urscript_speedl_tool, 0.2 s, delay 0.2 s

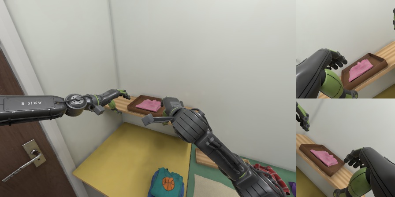R 70 272 417, -9 80 59, 2 -59 81, 70, tips 15 4 125, 21 89 126, 4 89 125, -13 90 122, -27 90 109. L -125 275 504, 42 77 48, -41 64 -65, 70, tips 15 -4 125, 21 -89 126, 4 -89 126, -13 -90 122, -27 -90 109. Base. Head 5 25. Camera 737, 0 43 90, 100 0 0

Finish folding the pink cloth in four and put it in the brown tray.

halt
